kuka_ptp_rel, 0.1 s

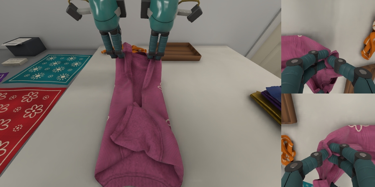R joints 116 34 -119 98 -93 43 89, 508 -39 912, 34 6 -94, -94 1 -34, 0, tips 0 -7 144, 12 10 146, -12 6 145. L joints 122 34 -129 100 -89 34 87, 514 70 914, 35 -5 -94, 94 -1 35, 0, tips 0 7 143, 12 -7 145, -12 -9 146. Torso joints 488. Base. Head 0 45. Camera 189 0 1048, 71 0 -71, 0 -100 0

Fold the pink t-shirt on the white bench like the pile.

R: PTP_REL {A1 0.23, A2 0.10, A3 -0.06, A4 0.50, A5 -0.32, A6 0.00, A7 0.54}
L: PTP_REL {A1 0.29, A2 0.06, A3 -0.12, A4 0.50, A5 -0.41, A6 -0.07, A7 0.62}
SET_base({forward -2.4, left 0.0, turn_left 0.00})
